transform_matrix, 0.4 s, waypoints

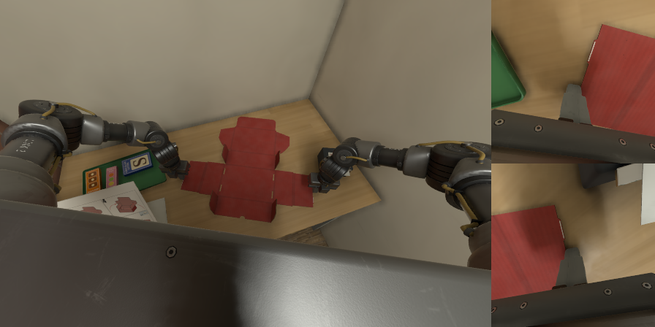R 459 -257 792, 0 0 -100, 3 -100 0, 0. L 441 351 792, 0 0 -100, 3 -100 0, 0. Base. Head 8 60. Camera 116 9 1564, 49 7 -87, 14 -99 0
right matrix: 0.999 0.032 0.002 0.459 0.032 -0.999 -0.003 -0.257 0.002 0.003 -1.000 0.792; gripper: 0.000
left matrix: 0.999 0.033 -0.002 0.441 0.033 -0.999 0.001 0.351 -0.002 -0.001 -1.000 0.792; gripper: 0.000
base: 0.000 0.000 0.000
head: 0.136 1.053

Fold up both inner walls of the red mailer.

right matrix: 1.000 -0.002 0.001 0.456 -0.002 -1.000 -0.002 -0.259 0.001 0.002 -1.000 0.793
left matrix: 1.000 -0.001 -0.002 0.456 -0.001 -1.000 0.001 0.353 -0.002 -0.001 -1.000 0.793
base: 0.000 0.000 0.001
